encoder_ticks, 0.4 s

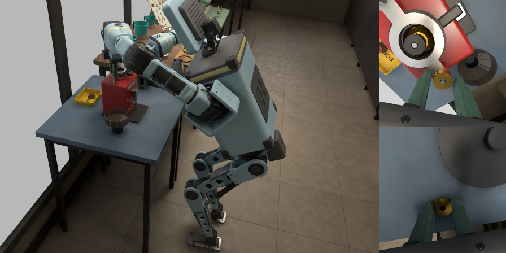R joints 124 46 -105 98 -91 75 -37, 535 -249 775, 0 1 -100, 100 0 0, 26. L joints 155 11 -114 72 126 -86 95, 568 62 1018, 0 1 -100, -67 74 1, 33. Torso joints 329. Base. Camera -56 1448 1837, 13 -79 -59, -97 -23 9
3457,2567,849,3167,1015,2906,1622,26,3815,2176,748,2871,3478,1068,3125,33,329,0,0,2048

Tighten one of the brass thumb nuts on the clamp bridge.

3456,2566,850,3166,1016,2906,1621,0,3812,2177,755,2871,3470,1065,3432,2,329,0,0,2048
